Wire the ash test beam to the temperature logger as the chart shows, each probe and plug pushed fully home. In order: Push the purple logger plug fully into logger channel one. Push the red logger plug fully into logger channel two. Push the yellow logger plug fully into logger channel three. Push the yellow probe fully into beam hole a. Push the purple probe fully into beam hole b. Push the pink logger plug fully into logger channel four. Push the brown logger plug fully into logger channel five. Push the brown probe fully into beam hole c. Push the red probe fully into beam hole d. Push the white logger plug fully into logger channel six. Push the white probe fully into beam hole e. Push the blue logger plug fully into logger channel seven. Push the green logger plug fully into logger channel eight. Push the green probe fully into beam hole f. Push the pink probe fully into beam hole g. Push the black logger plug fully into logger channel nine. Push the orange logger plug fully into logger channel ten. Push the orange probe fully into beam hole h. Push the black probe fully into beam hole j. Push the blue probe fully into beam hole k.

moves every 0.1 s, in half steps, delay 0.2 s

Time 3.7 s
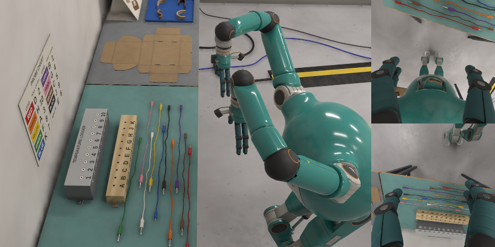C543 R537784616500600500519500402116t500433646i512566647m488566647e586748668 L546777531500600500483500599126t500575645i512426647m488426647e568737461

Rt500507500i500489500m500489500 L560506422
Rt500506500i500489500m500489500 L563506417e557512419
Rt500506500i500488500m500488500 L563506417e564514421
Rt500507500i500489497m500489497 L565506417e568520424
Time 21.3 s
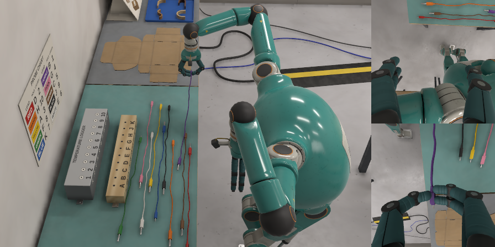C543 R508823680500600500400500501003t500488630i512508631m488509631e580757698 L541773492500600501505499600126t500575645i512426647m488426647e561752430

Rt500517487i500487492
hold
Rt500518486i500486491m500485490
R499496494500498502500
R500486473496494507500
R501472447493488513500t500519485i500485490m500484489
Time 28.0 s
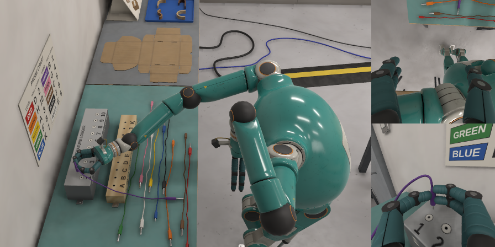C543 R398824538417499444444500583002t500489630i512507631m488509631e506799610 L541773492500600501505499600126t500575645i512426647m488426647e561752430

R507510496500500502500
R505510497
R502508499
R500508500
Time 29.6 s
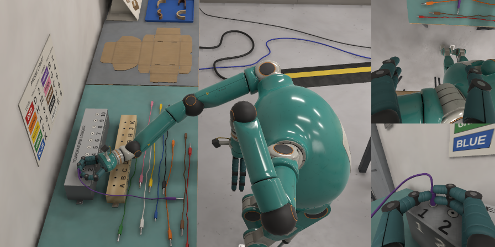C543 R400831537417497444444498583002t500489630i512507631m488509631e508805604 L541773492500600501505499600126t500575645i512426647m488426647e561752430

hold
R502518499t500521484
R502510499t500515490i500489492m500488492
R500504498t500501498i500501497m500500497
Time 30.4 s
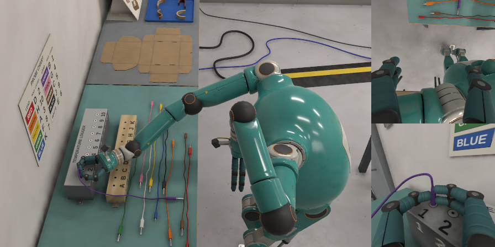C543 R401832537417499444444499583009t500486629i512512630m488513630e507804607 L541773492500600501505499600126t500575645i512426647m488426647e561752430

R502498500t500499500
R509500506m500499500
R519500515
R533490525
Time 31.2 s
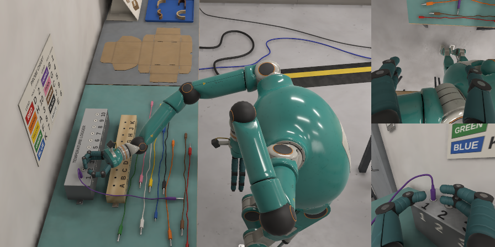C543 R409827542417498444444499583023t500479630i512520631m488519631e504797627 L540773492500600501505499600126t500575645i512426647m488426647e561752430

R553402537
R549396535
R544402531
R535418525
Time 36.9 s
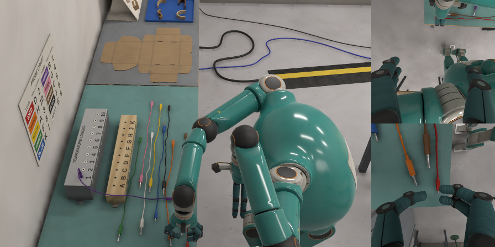C543 R499846475500600500600500496021t500480630i512519631m488518631e518785548 L540773468500600501505499600126t500575645i512426647m488426647e560752406

R508522502
R514544501
R514554501
R510554500
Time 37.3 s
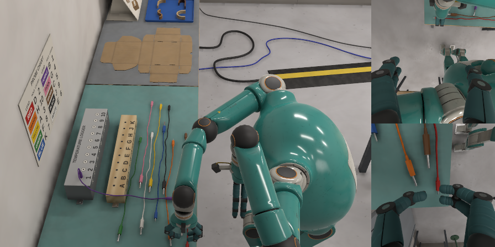C543 R500849476500600500600500497021t500480630i512519631m488518631e518788548 L540773468500600501505499600126t500575645i512426647m488426647e560752406

R504542499
R502526500
R500512500
hold
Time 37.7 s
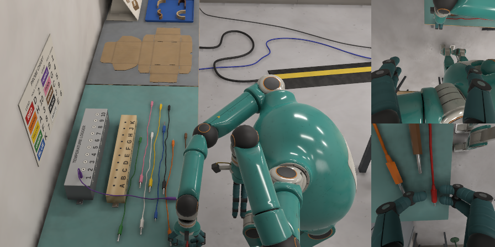C543 R502859475500600500600500496021t500480630i512519631m488518631e519793548 L539773468500600501505499600126t500575645i512426647m488426647e560752406

hold
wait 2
Rt500504500i500495500m500495500
R500502500
Rt500504500i500495500m500495500e500492498
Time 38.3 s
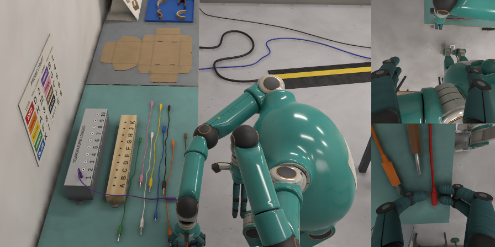C543 R502860475500600500600500496020t500481630i512518631m488518631e519794548 L539773468500600501505499600126t500575645i512426647m488426647e560752406

Rt500504500i500495500m500495500
Ri500495500m500495500
Rt500503500i500495500m500495500
Rt500499500i500495500m500500501
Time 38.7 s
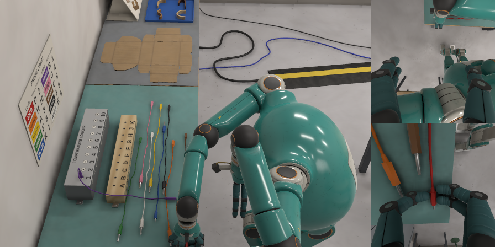C543 R502860475500600500600500496009t500486630i512512631m488512630e519793548 L540773468500600501505499600126t500575645i512426647m488426647e560752406

Ri500495500m500501500
Rt500503498i500498498m500497498
Ri500500499
Rt500505498i500500499
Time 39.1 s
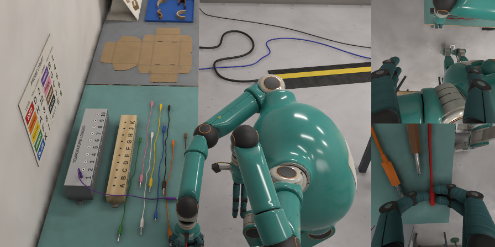C543 R502860475500600500600500496007t500485629i512508631m488511630e519793548 L540773468500600501505499600126t500575645i512426647m488426647e560752406

hold
Rt500503499i500498499m500497499
hold
hold
hold
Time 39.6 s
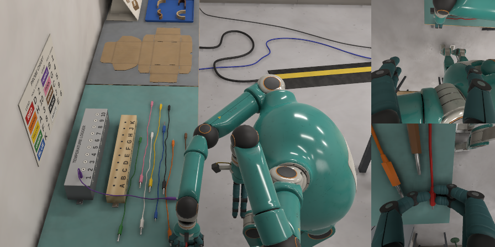C543 R502860475500600500600500496006t500487629i512509630m488510630e519793548 L539773468500600501505499600126t500575645i512426647m488426647e560752406

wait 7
R500500500
R500492500
R500480500500498502500
R500462500496494507500
R500448502493488513500
R501438504485478521500
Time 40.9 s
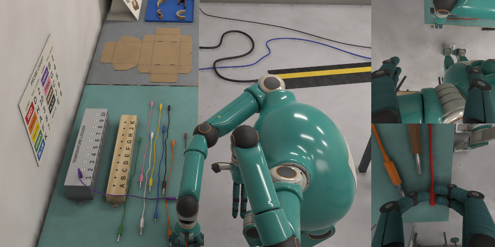C543 R502857475499600499600501498006t500486629i512509630m488510630e518790549 L539773468500600501505499600126t500575645i512426647m488426647e560752406

R502434507479470528500
R501434515471468534500
R501436521464468537500
R501436529456470537500
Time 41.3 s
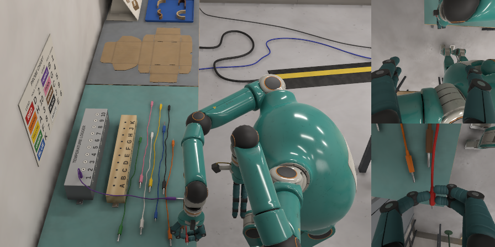C543 R502843476482597485597520514006t500486629i512509630m488510630e509782562 L539773468500600501505499600126t500575645i512426647m488426647e560752406

R502436533452472536500
R503436538447478532500
R503436538444482528500t500503498i500498499m500497499
R503432540440486527500t500504498i500497499
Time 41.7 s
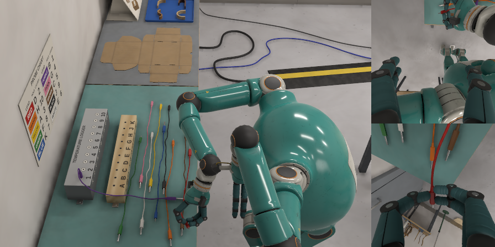C543 R501828482463578449582553521005t500487629i512508630m488509630e502781587 L539773468500600501505499600126t500575645i512426647m488426647e560752406

R501430539439488524500m500496499
R500430541439488524500t500505498m500495498
R498428543439488524500t500505497i500496498
R498428549444482526500t500506497i500495498m500494497
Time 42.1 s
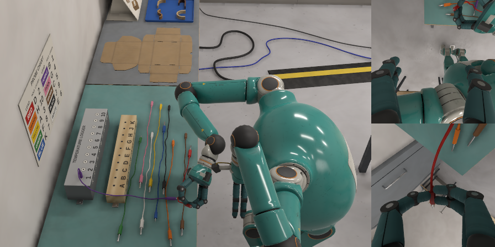C543 R502812490457539419568573500004t500487629i512508630m488509630e504795612 L539773468500600501505499600126t500575645i512426647m488426647e560752406

R499428555451476531500
R498430561462468536500t500507496m500493496
R499432565474462539500
R497430565486460542500t500509495i500494497m500492496
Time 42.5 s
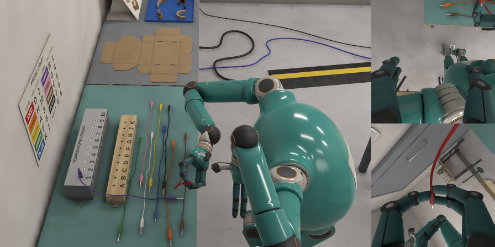C543 R502795501467497406553582479004t500488629i512508630m488509630e515808633 L539773468500600501505499600126t500575645i512426647m488426647e560752406

R497430563494458544500
R498432561501458546500i500493496m500491495
R498432561507460547500
R499436555514466551500t500510494i500492495
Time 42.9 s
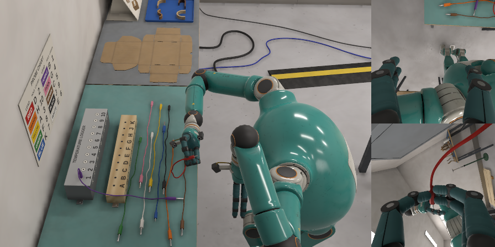C543 R503780516500484401530594485003t500488629i512508631m488509631e520798647 L540773468500600501505499600126t500575645i512426647m488426647e560752406

R500440549519474556500
R502444544523482559500t500511493i500491495m500490494
R503450538527490558500
R504452536529496558500t500512493m500489493e524402512
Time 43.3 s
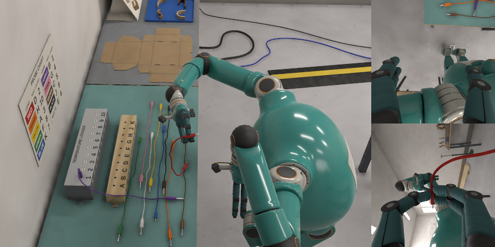C543 R504767528525503403492600501003t500488629i512508631m488509631e522779651 L539773468500600501505499600126t500575645i512426647m488426647e560752406

R504454534529500558500t500512492i500490494e532408514
R504456534529504560500e538414511
R506458536529508560500t500513492i500489494m500488492
R508460537529512558500
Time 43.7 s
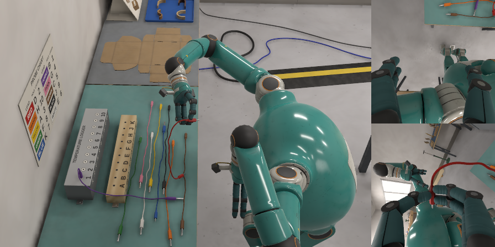C543 R505758536518535408450584522003t500488630i512508631m488509631e528759653 L539773468500600501505499600126t500575645i512426647m488426647e560752406

R509462539529514558500t500514491i500488493m500487491
R509464541527516558500
R510466544527518558500t500515490i500488492m500486491
R510468544524520553500
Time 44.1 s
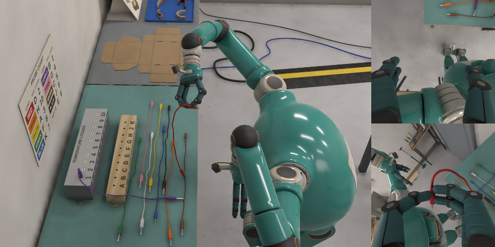C543 R506750544489556418423548543003t500488630i512508631m488509631e539746656 L539773468500600501505499600126t500575645i512426647m488426647e560752406

R508468543519518548500t500516489i500487492m500485490
R505472538516514537500
R503484530511508523500t500517488i500486491
R490514514508498510500e512504509
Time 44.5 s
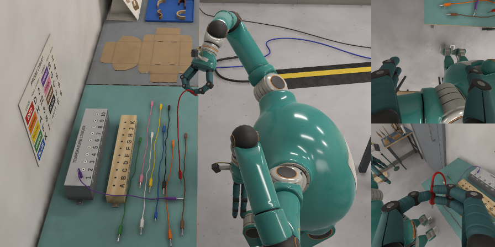C543 R507743554456559432420509559003t500488630i512508631m488509631e549741660 L540773468500600501505499600126t500575645i512426647m488426647e560752406

R472544504506490499500t500517487m500484489e499512506
R451574496506484491500
R437592495505480489500t500518486i500485490m500483488
R423602494500476492500
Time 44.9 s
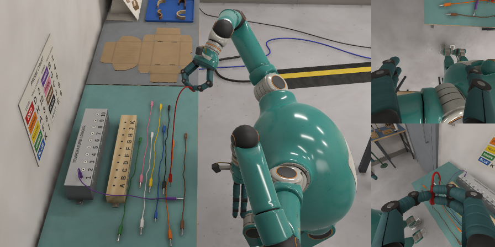C543 R503748557455560434418500557003t500488630i512507631m488509631e549744661 L540773468500600501505499600126t500575645i512426647m488426647e560752406

R415604494495476497500
R411604495491480502500t500519485i500484489m500482487e460554496
R409602494488484507500
R409600494483490512500
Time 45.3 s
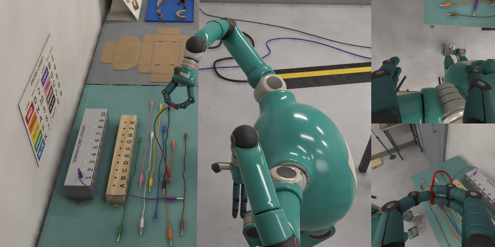C543 R486770555470561427409505542003t500488630i512507631m488509631e539755661 L539773468500600501505499600126t500575645i512426647m488426647e560752406

R407600494480496516500
R404594497479508520500
R401588503476518521500
R395576508472528520500
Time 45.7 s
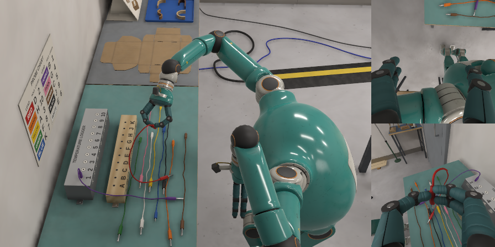C543 R466792554470548418407502535003t500488630i512507631m488509631e531772659 L539773468500600501505499600126t500575645i512426647m488426647e560752406

R390566512471536518500e478558480
R386558513471542516500
R384552511473544516500
R388550502477542517500
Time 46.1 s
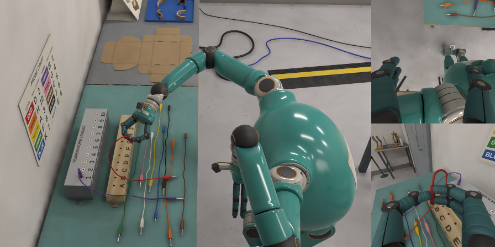C543 R442808556447527420417499555003t500488630i512507631m488509631e525786655 L539773468500600501505499600126t500575645i512426647m488426647e560752406

R395542491481538518500
R407534475486532515500
R417532461491524512500
R430524456494516509500
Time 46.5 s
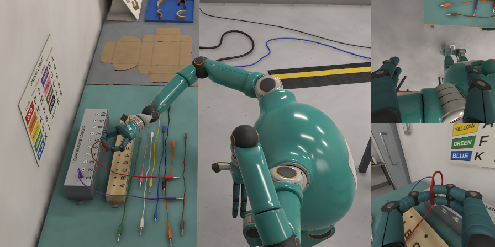C543 R418818556424507436436500577003t500488630i512507631m488509631e514792639 L539773468500600501505499600126t500575645i512426647m488426647e560752406

R444522460497508505500
R458512469497504503500
R472508481
R486504490
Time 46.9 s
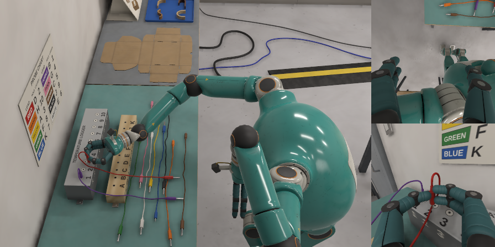C543 R404824548418501443443500582003t500488630i512507631m488509631e508800623 L539773468500600501505499600126t500575645i512426647m488426647e560752406

hold
hold
hold
hold
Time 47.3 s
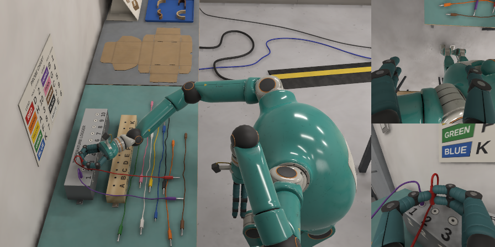C543 R401825547417500444444500583003t500488630i512507631m488509631e508801621 L539773468500600501505499600126t500575645i512426647m488426647e560752406

R498502500501500504500
R496504501502500507500
R496506501
R496506501501500502500
R498508501
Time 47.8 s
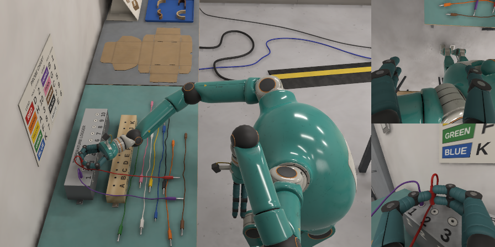C543 R401826547417498444444498583003t500488630i512507631m488509631e508802620 L539773468500600501505499600126t500575645i512426647m488426647e560752406

R500508502
R500510500
R500512500
R500514500
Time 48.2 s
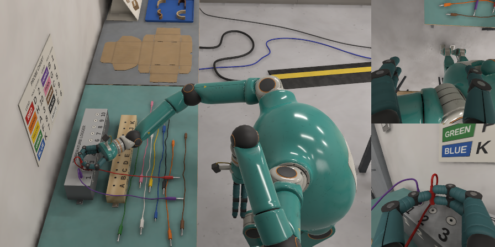C543 R401827547417498444444497583003t500488630i512507631m488509631e508803619 L539773468500600501505499600126t500575645i512426647m488426647e560752406

R500516500500500498500
R500520500503500497500
R500524498503500497500
R500522498
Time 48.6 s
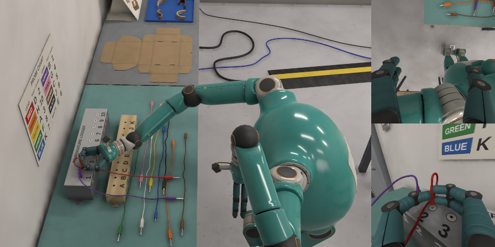C543 R400829547417498444444497583002t500488630i512507631m488508630e508804618 L540773468500600501505499600126t500575645i512426647m488426647e560752406

R502526500
R502530500
R502530500
R500526498
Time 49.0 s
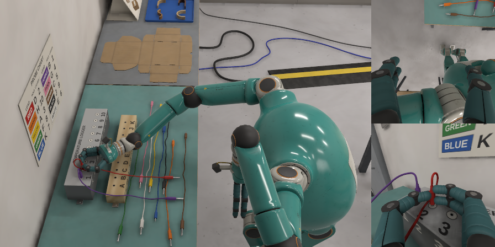C543 R400831547417498444444497583002t500488630i512507631m488508630e508805617 L540773468500600501505499600126t500575645i512426647m488426647e560752406

hold
hold
hold
R500514500t500511493i500492495m500490494
R500508500t500500501i500499500m500499500
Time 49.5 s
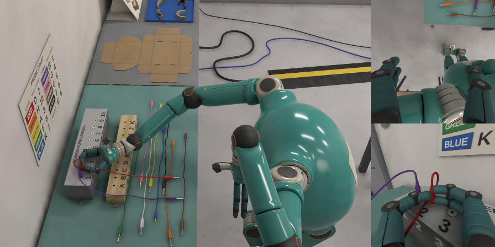C543 R400832547417498444444497583002t500488630i512507631m488509630e508805617 L540773468500600501505499600126t500575645i512426647m488426647e560752406

R500504498t500498500i500501500m500501500
R500500498t500497500i500503500m500503500
Rt500496500i500504500m500504500
Rt500492500i500511500m500509500
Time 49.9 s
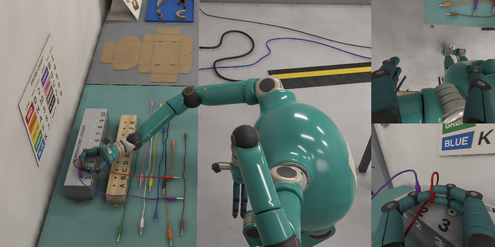C543 R401832547417500444444497583005t500487630i512508631m488510631e508805618 L540773468500600501505499600126t500575645i512426647m488426647e560752406

Rt500494500
R501498502
R509498506t500499499
R519496515500500498500e505490532
